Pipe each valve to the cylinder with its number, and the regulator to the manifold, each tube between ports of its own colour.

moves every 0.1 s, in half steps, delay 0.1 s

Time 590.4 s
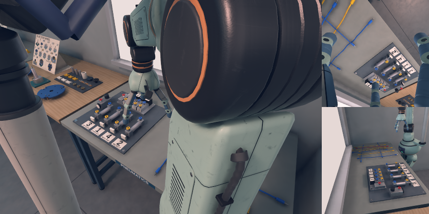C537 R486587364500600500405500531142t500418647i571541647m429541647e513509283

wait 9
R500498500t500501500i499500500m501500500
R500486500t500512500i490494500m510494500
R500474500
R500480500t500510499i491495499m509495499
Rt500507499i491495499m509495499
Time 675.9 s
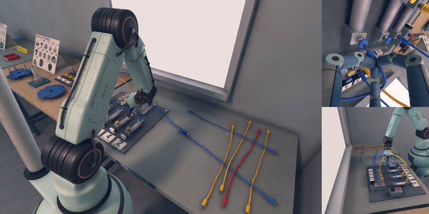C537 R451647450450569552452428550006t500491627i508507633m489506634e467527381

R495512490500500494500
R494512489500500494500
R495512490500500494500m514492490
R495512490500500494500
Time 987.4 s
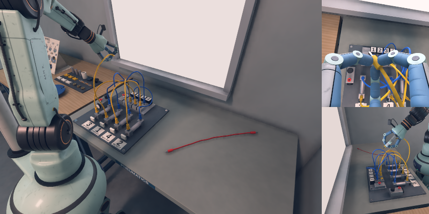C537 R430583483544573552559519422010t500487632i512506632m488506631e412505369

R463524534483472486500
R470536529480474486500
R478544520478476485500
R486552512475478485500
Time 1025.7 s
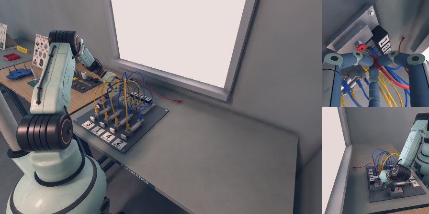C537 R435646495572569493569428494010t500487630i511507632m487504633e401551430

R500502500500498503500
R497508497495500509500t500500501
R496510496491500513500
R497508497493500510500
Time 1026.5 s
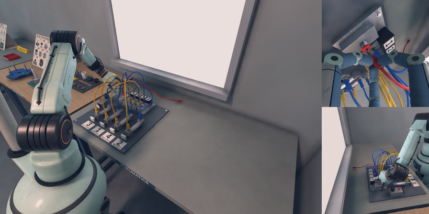C537 R434648494567574491574433497010t500487631i512507632m487504633e403551430

hold
hold
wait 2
R503504500t500501499i486495490m517498488
R506510500t500502499i485495489m518498487
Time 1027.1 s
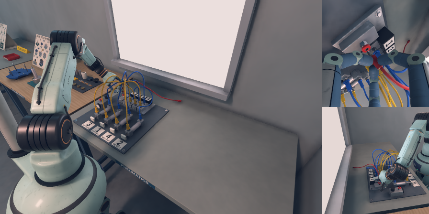C537 R434648494567574490574433497010t500487631i512506632m487504633e403551430

R506512497
R504508496
R504506496
R504504498
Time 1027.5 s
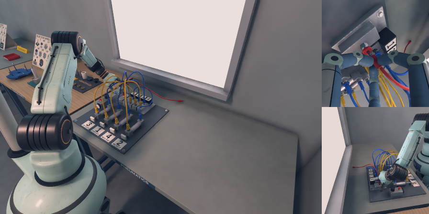C537 R435650493567574490574433497010t500488630i512507632m488504633e403552430

R503506500
R500506500
R496506502t500500502
R494504503499500499500
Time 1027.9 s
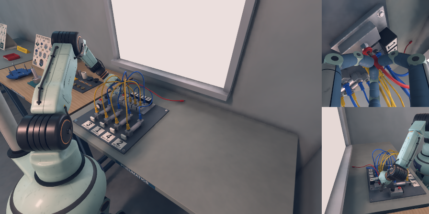C537 R435651493567574491574433497010t500488629i512507632m488504633e403552430

R493504504497500500500m518498487
R493506504497500500500
R496508502i485494488
R496510502
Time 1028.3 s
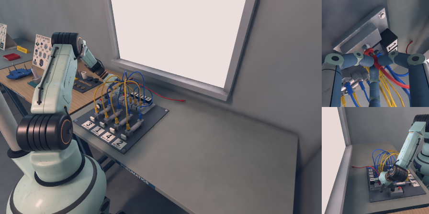C537 R434651494567574489574433498010t500488630i512507632m488505633e403554431

R497510500
R499510501
Ri485494489
hold
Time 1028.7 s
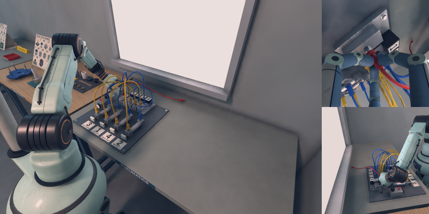C537 R434652494567573489574432498010t500488631i512507632m488505632e402555432

hold
hold
hold
hold
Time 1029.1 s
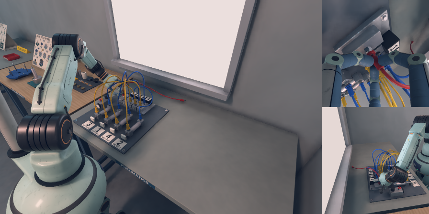C537 R434652494567574489574433498010t500488631i512507632m488505632e402555432

Ri492497495m509498494
Ri499500500m501500500
Rt500498500i502501500m498501500
Rt500495500i504502500m497502500
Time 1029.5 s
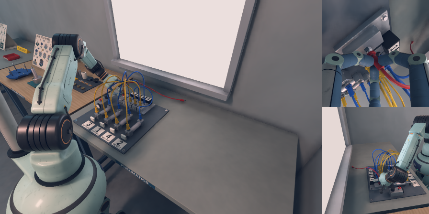C537 R434652494567574489574433498011t500488631i513508632m487505632e402555432

Rt500495500m497502500
hold
Rm498502500
Rt500498501i501500501
R503490500502500507500m499502500
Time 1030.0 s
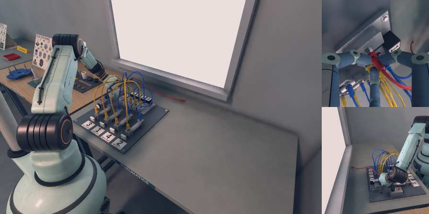C537 R434653494567574489574433498019t500483631i516509632m484508632e402555432

R508474500506502520500t500498501
R513466498507502528500t500504501i496498500m505498500
R511472497507502531500m504498500
R508484500508502532500t500505500i496498500m504498500
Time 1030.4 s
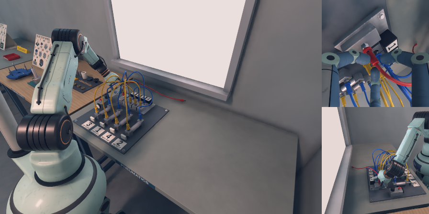C537 R435648494557582491582442496020t500482632i516509633m484509633e406548428

R506492500509500531500t500499499i496498500m504498500
R506496500508500524500i496498500m504498500
R504500498503500511500i496498500m504498500
Rt500499500i496497500m504498500
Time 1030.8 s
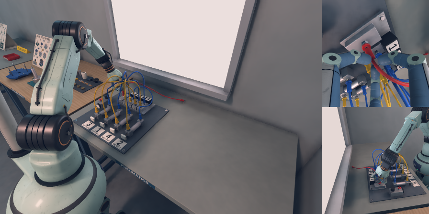C537 R436646494539592496592461492012t500483632i511506633m489506633e413541423

R499502501i496497500m504498500
R497502500i496497500m505497500
R493504499i495497499
R492508500t500502500i497499498m503499498
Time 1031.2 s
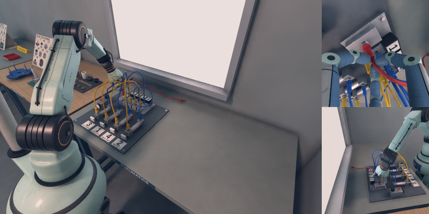C537 R436646494537593497592462492008t500482632i508504633m492504633e413541423

R494514500t500506498i493497495m507497495
R497518500t500506500i498500499m502500499
R499518499t500505501i499501500m501500500
R500522500i500501501
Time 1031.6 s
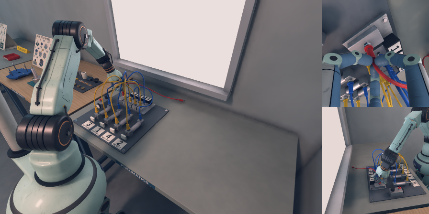C537 R435647494537593497592463492004t500486631i508503632m492504632e412541424

R501526499t500504501m500499500
R503528500i501499501
R503526500t500501501m499499500
R503524500t500500501i496496497m504495497
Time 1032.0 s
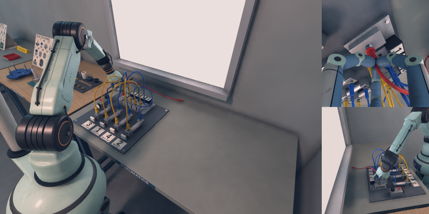C537 R434649494537593497592463492004t500492630i508507632m492507632e412542424

Rt500503499i492493494m509492494
Rt500505497i488491491m512490491
Rt500505498
hold
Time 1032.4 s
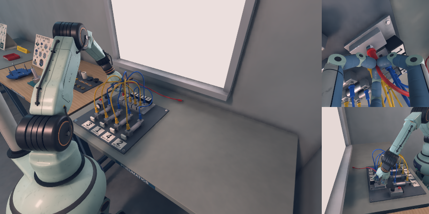C537 R434650494537593497592463492003t500493628i508507631m492507630e412543425

Ri489491493m511491493
hold
R503512500t500502500i491493495m508492495
R501500499t500495503i500498499m500497499
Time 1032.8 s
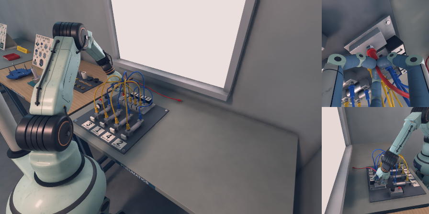C537 R434650494537593497592463492003t500493628i508507630m493507630e412543425

R492486500500498500500t500487505i509503502m491503502
R476476502506494500500t500486504i512506502m488505502
R466462507508492500500t500489502i512506501m488506501
R469452512507488498500i506503501m494503501
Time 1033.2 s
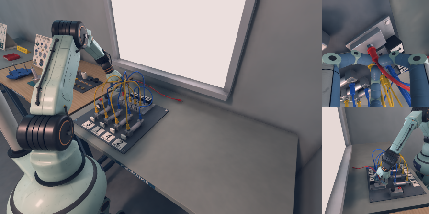C537 R432647494537593499593463493019t500482632i514509632m486509632e411540423

R478452515501480499500
R486460515497470497500
R492464514496464496500
R492466514494464495500t500501500
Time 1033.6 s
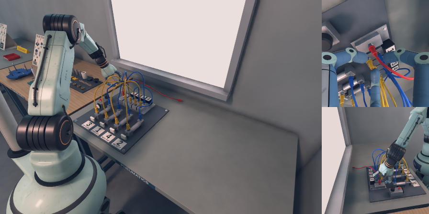C537 R427637497538592507592462507031t500476633i521512633m480512633e409535419

R492466514494464495500
R495466514496464493500
R502466516494464492500
R510466518493464490500
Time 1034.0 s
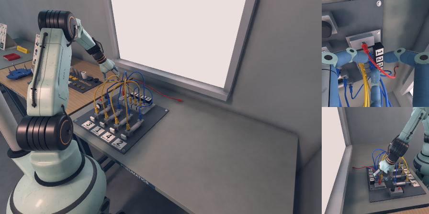C537 R425629501539591514585459533031t500477633i521512633m480512633e408531416

R520470519493464490500
R529474519491464489500
R535480519490466488500
R537484519490466488500
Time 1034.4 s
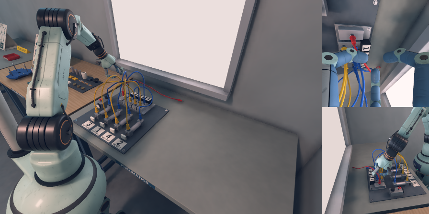C537 R429623505541589520569456557031t500477633i521512633m480512633e409530414

R540488516488466486500
R541490514487468485500
R543492513485468486500
R541494511485470486500
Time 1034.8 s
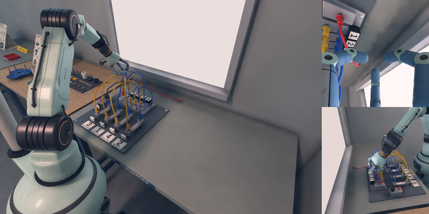C537 R438619509545587523547456577031t500477633i521512633m480512633e412531415

R541496511485470486500
R543496513484468485500
R543498513484468485500
R544498511484470485500
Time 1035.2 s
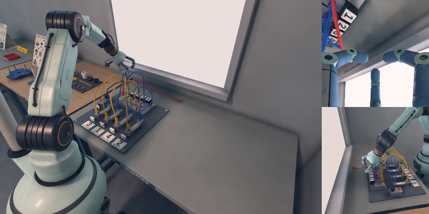C537 R448618511548585524522462590031t500477633i521512633m480512633e415533416

R543498510483470486500
R543498510481470485500
R543500507483470484500
R543504507483472486500
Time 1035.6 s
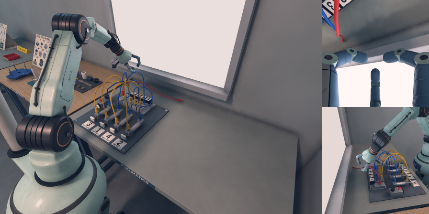C537 R458618514551582524497474597031t500477633i521512633m480512633e418535418

R543504507481472485500
R543506504481472485500
R540508502480472486500
R541510500477472487500
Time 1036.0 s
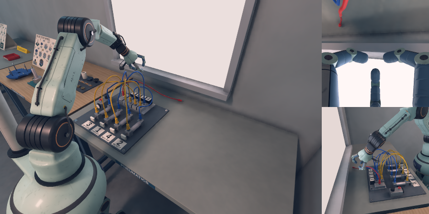C537 R467618515555580524473489596031t500477633i521512633m480512633e421538420

R541512500477472487500
R540514499477474487500
R539514496477474487500
R537516493478474488500
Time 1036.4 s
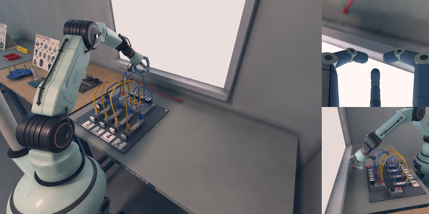C537 R476621515558578522453510588031t500477633i521512633m480512633e425541421

R535518492477474489500
R535520492474474489500
R532520492474474489500
R532520489474474489500
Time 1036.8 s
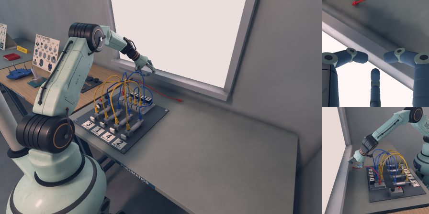C537 R484625514560577520439529573031t500477633i521512633m480512633e428544423

R529522486474474489500
R526524486474474489500
R526524486474476492500
R526524486474476492500
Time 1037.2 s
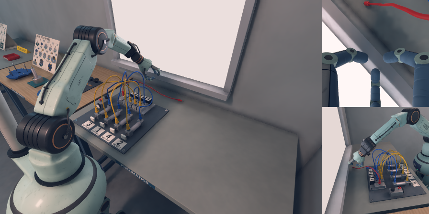C537 R491630511562576517429547552031t500477633i521512633m480512633e431546424

R526524486474474492500
R525526485471474492500
R525524485471474492500
R526524486473474494500
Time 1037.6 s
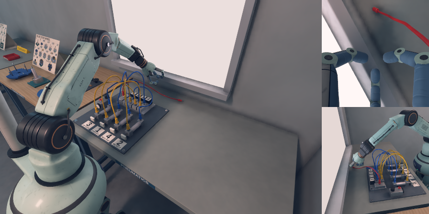C537 R497635508564576514424559527031t500477633i521512633m480512633e434549424

R528526485474476495500
R529528484476478494500
R542540479480488495500
R556558470487502499500
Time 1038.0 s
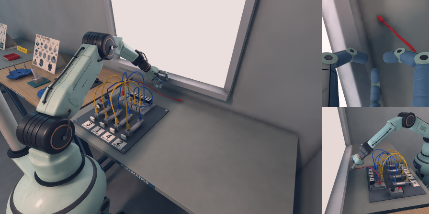C537 R503641504565575511424565499031t500477633i521512633m480512633e437553425

R560564468493508502500
R557556471497510500500
R547548476499508499500
R539544479497508500500
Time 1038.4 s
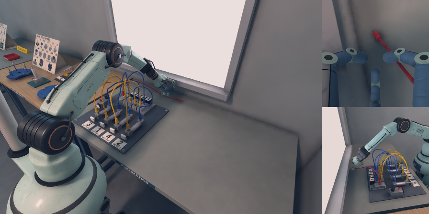C537 R515653498565576503424565498030t500477633i521512633m480512633e444562427

R526530486
R511512494
hold
hold
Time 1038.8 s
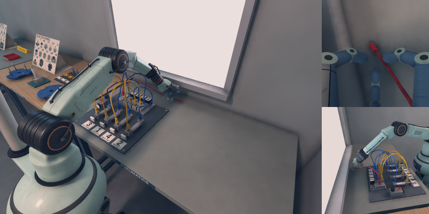C537 R521660495565576500424565500030t500477633i521512633m480512633e448568427

R501504501
R517522502501500499500
R534540502
R542538502
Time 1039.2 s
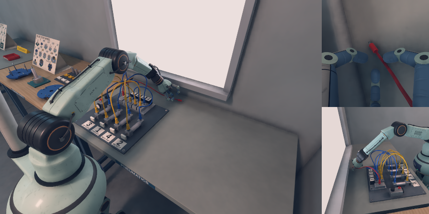C537 R523662495566576500424566500030t500477633i521512633m480512633e449570428

R540526502499498499500
R525516499
R513510498t500505500i495497500m505497500
R504506501
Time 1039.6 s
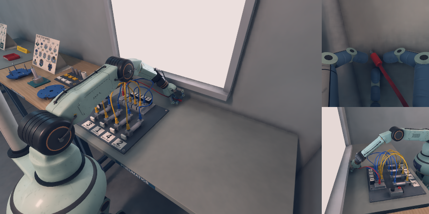C537 R531668495566575500425566499030t500477633i521512633m480512633e453579428

R501506501i495497500m505497500
R500506500t500503500i495497500m505498500
R500508500t500503500i495497500m505498500
Rt500504500i495498500m505498500
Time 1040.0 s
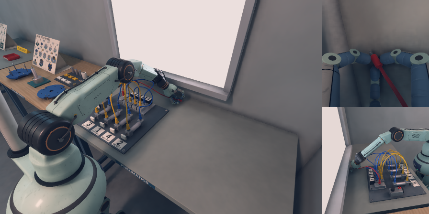C537 R531669495566575500425566499018t500482633i515508633m485507633e453580428

Rt500504500i499500500m501501500
Rt500504500
Rt500500499i496499498m503500498
R500502500t500503498i492496495m508497496
